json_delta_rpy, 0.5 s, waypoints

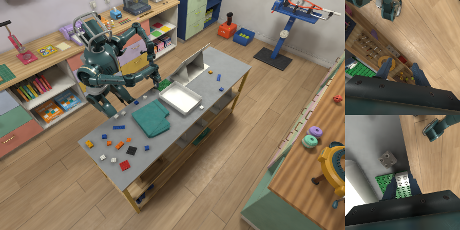R 440 139 831, 2 0 -100, -90 44 -1, 30. L 327 327 908, 0 0 -100, -13 99 0, 54. Base. Camera 978 -1088 2114, -18 58 -80, 95 30 1

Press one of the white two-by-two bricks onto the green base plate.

{"right": {"position": {"x": 0.0, "y": 0.1, "z": -12.8}, "rotation": {"roll": 0.0, "pitch": 0.0, "yaw": 0.5}, "grip": 0.20}, "left": {"position": {"x": 0.2, "y": 0.1, "z": -0.3}}}
